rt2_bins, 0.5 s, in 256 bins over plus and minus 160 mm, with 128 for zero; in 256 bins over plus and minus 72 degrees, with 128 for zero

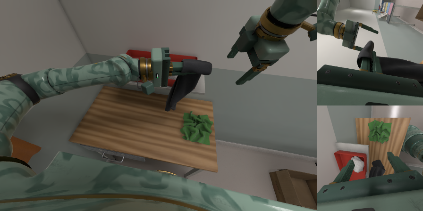R 448 -160 1319, 25 5 -97, -93 -25 -26, 90. L 403 -25 1327, 25 -97 -1, 12 4 -99, 4. Base. Head 11 54. Camera 92 14 1554, 57 12 -81, 20 -98 0

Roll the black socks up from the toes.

0 128 128 128 128 128 128 46 128 128 128 154 49 117 241 128 128 128 128 128
